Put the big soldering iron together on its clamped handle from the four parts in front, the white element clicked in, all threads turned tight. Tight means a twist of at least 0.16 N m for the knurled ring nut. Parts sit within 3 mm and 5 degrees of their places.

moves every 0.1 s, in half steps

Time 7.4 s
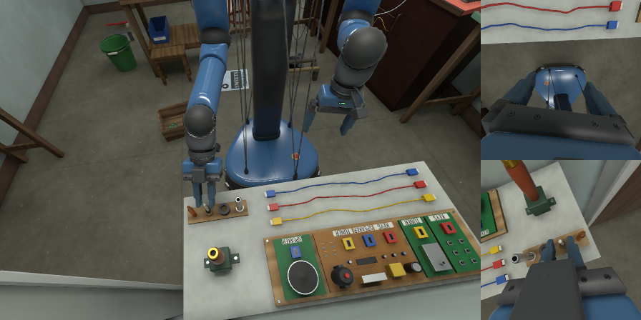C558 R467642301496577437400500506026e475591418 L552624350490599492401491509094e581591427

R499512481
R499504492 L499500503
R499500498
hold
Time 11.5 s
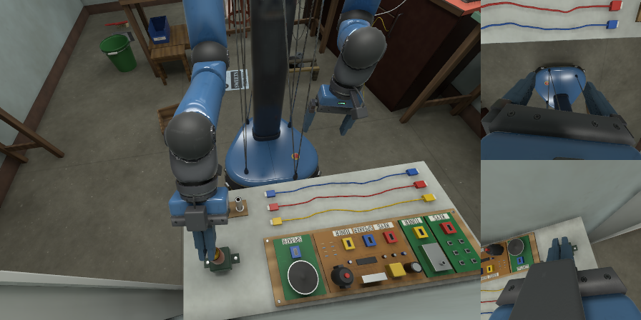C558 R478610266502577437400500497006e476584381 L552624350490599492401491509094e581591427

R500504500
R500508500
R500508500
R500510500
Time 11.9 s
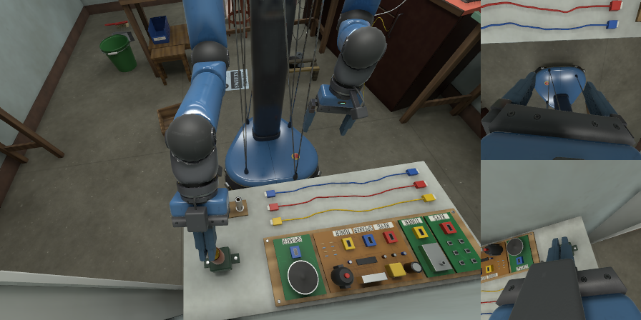C558 R478611266502577437400500497006e476584381 L552624350490599492401491509094e581591427

R500510500
R500510500
R501510502
R501512502
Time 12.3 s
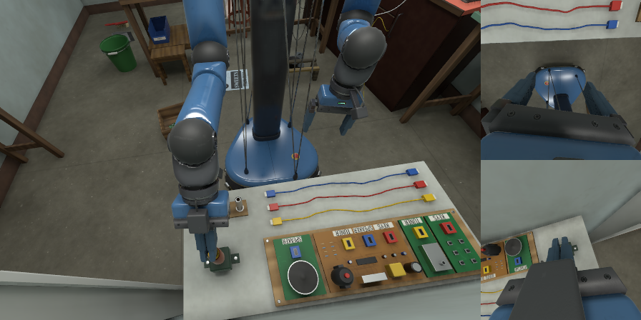C558 R478614266501577436400500497006e476584382 L552624350490599492401491509094e581591427

R501514502
R499520503
R499526503
R498532501
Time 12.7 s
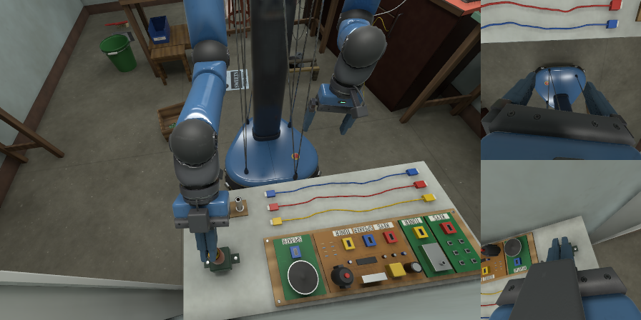C558 R478614266501576435400500497006e476584382 L552624351490599491401491509094e581591427

R501532502
hold
hold
R501520502
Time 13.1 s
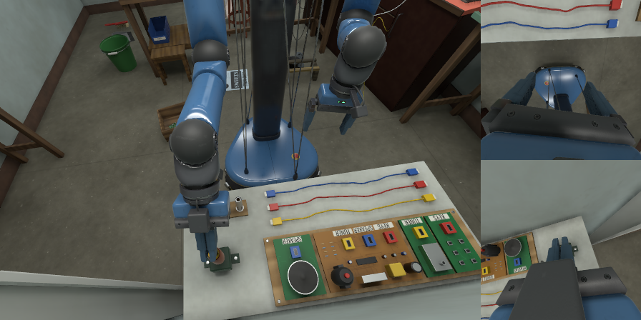C558 R478614266501576435400500498006e476584382 L552624351490599491401491509094e581591427

R499510503
R501502502
R501496502
hold
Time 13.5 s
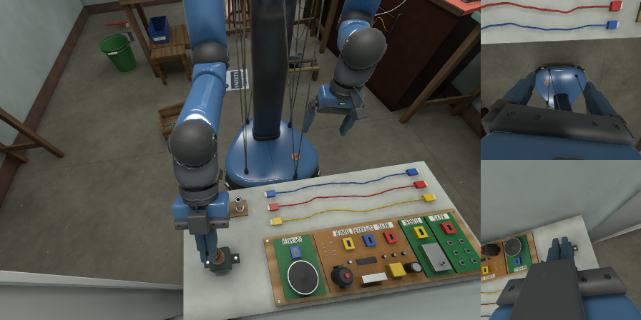C558 R478614266502578437400500497006e476584382 L552624350490599492401491509094e581591427

L501498502
hold
hold
R501498502
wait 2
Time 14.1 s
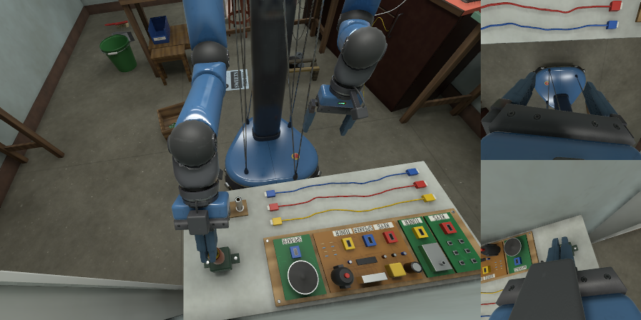C558 R478614266502578437400500497006e476584381 L552624350490599492401491509094e581591427

hold
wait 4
R500498500500500500520
hold
hold
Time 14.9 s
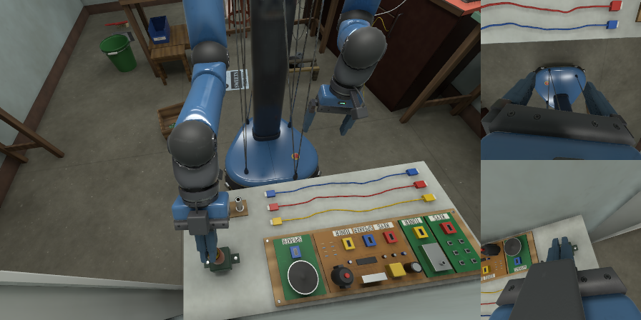C558 R478614266502578437400500497008e476584381 L552624350490599492401491509094e581591427

hold
hold
hold
hold
R500500504
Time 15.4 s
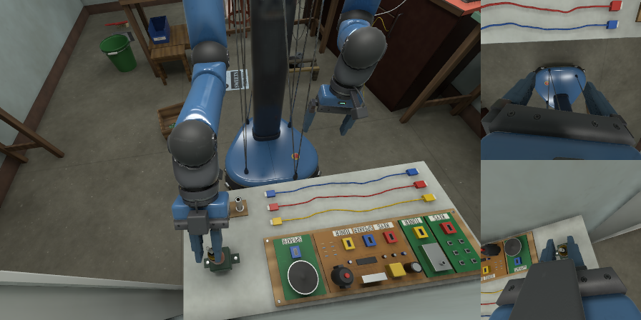C558 R478614266502578437400500497026e476584381 L552624350490599492401491509094e581591427

R499496515
R499494530498500501503
R495496555498502501500
R490504574500504500500
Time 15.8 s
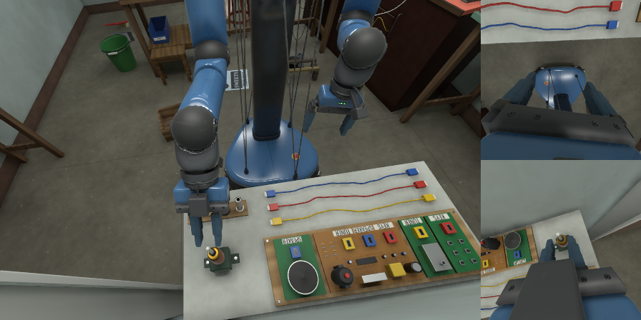C558 R477613275501577436400500499029e475587388 L552624350490599492401491509094e581591427

R473522575500508500500
R455542566500512500500
R444554560500514500500
R440560557500516500500
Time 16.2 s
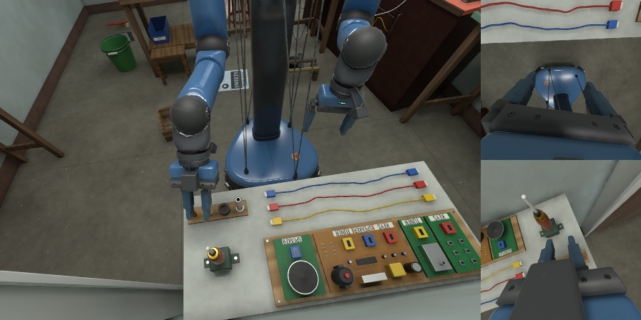C558 R467623290495577437400500508029e474590404 L552624350490599492401491509094e581591427

R443558554500514500500
R448550548500512500500
R462536536498508501500
R478522521
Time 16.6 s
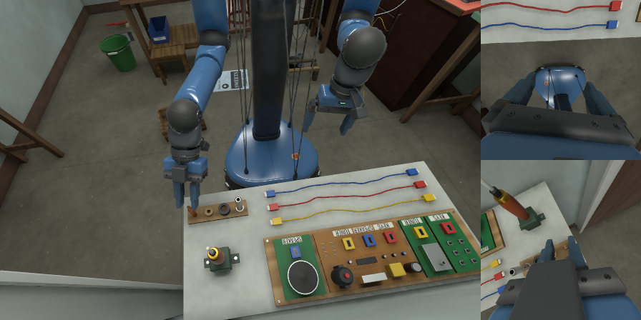C558 R457633299490577436401500515029e475591415 L552624350490599492401491509094e581591427

R491510510500502500500
hold
hold
hold
hold
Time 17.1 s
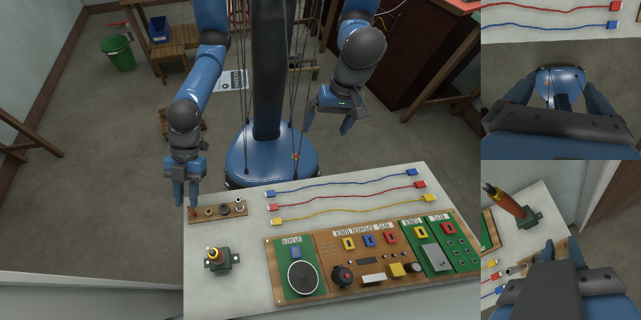C558 R456634300490577437401500516029e475591416 L552624350490599492401491509094e581591427

hold
R499500498
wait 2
R500498500
hold
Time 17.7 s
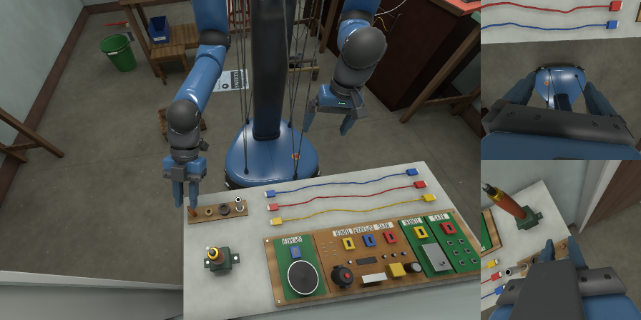C558 R456634299490577437401500516029e475591416 L552624350490599492401491509094e581591427

R500504500
R501514497
R500528496
R499542492
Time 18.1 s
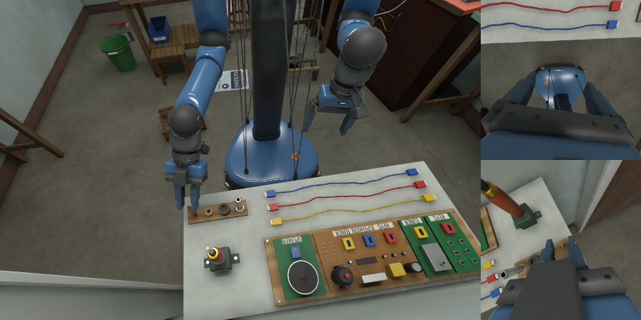C558 R456638299490577437401500516029e475591415 L552624350490599492401491509094e581591427

R499546492
R499540492
R499532496
R499522498
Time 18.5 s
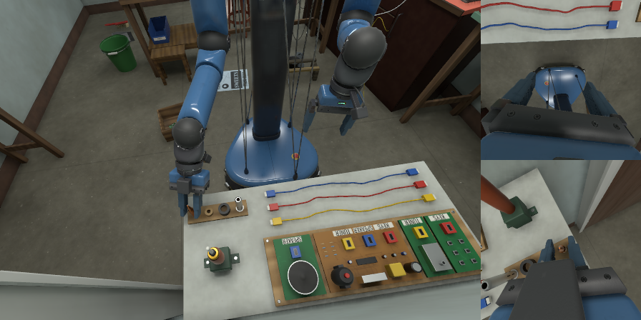C558 R456647297490577437401500516029e474591413 L552624350490599492401491509094e581591427

R499512498
R499504498
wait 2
R501500502500500500471
hold
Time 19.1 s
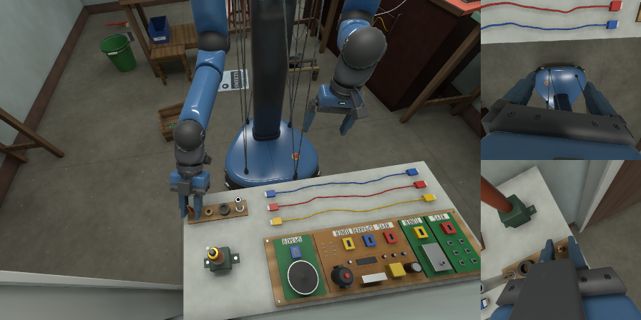C558 R456648297490577437401500516029e474591412 L552624350490599492401491509094e581591427

hold
hold
hold
hold
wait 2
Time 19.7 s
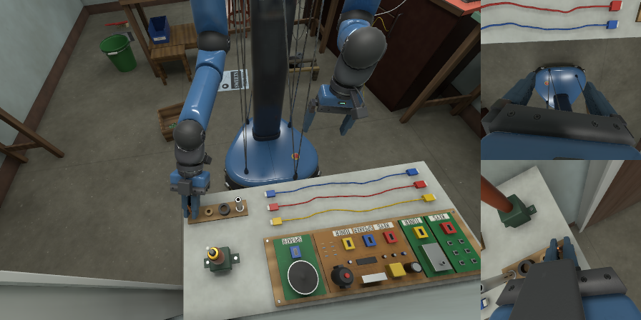C558 R456648297490577437401500516013e474591413 L552624350490599492401491509094e581591427

R500488500
R500472500
R501452497500498500500
R503434497
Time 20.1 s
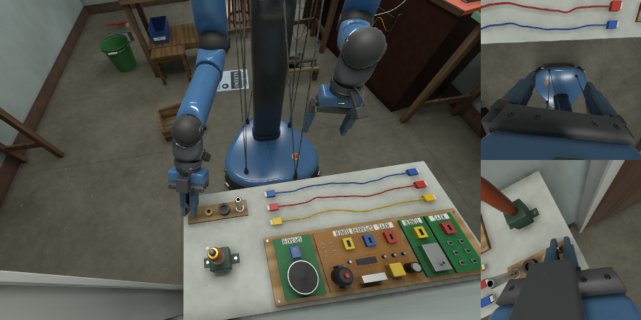C558 R456642297490577437401500515013e474591413 L552624350490599492401491509094e581591427

R510416488500496500500
R518408474500494500500
R524408463500492500500
R529412459500490500500
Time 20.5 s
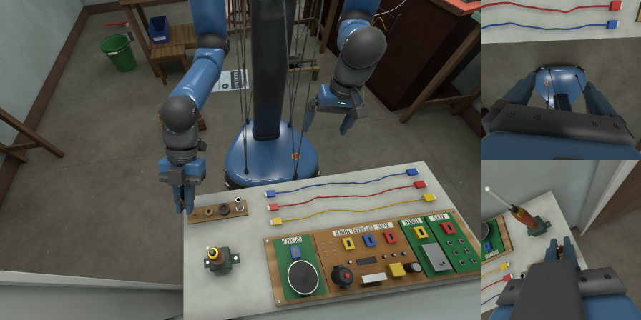C558 R460623292493577436401500511013e474591408 L552624350490599492401491509094e581591427

R532412456500488500500
R534414453500488500500
R538424447500490500500
R545438438500490500500
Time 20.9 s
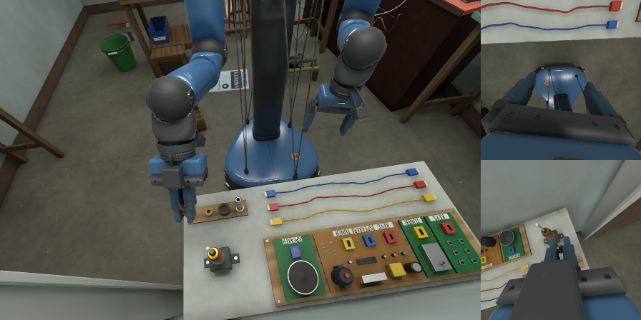C558 R468604281498577436400500503013e473588393 L552624350490599492401491509094e581591427

R547460433500492500500
R546480435499494498500
R533494451
R519498471
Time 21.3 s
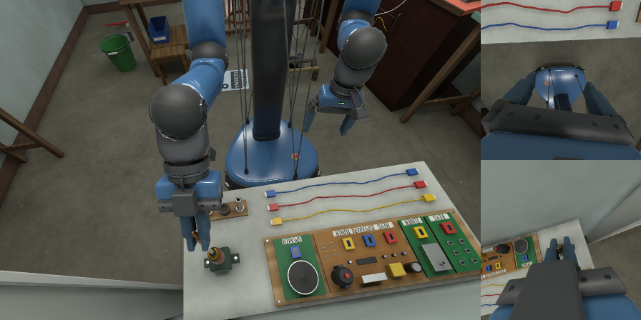C558 R477599267502577436400500498013e475583380 L552624350490599492401491509094e581591427

R509500490
hold
hold
hold
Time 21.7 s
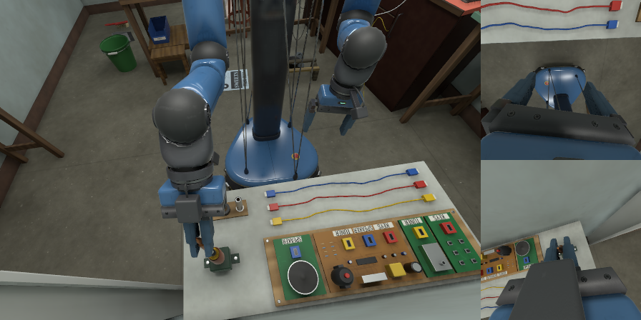C558 R478599266502577436400501498013e476583378 L552624350490599492401491509094e581591427

R499504498
R499508498
R500508500
R501510502
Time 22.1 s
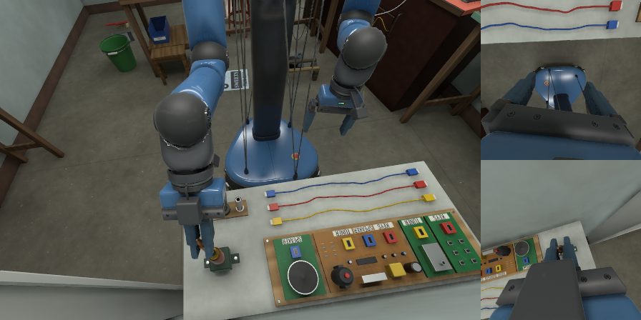C558 R478600266502577436400501498013e476583379 L552624350490599492401491509094e581591427

R501514502
R500518500
R500524500
R500530500
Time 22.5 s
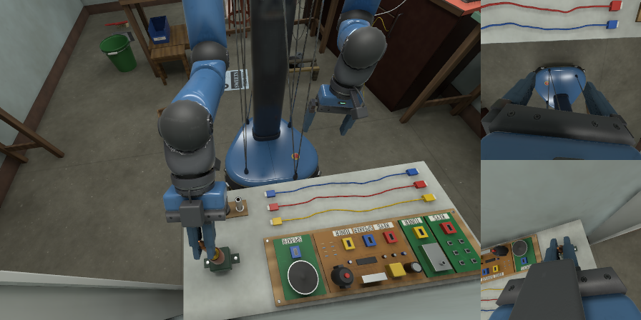C558 R478605266502577436400501498013e476583380 L552624350490599492401491509094e581591427

R500532500
R500530500
R500522500
R500516500
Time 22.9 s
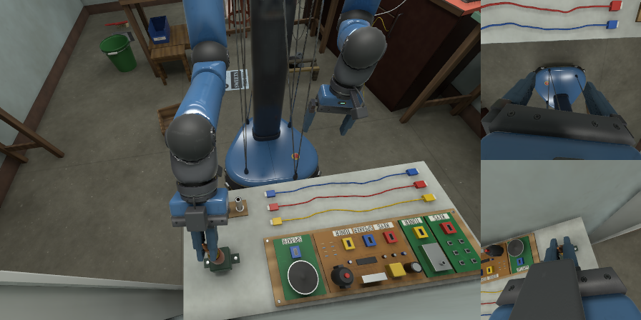C558 R478611266502577436400501498013e476584382 L552624350490599492401491509094e581591427

R500510500
R500506500
hold
hold
R500502500500500500515
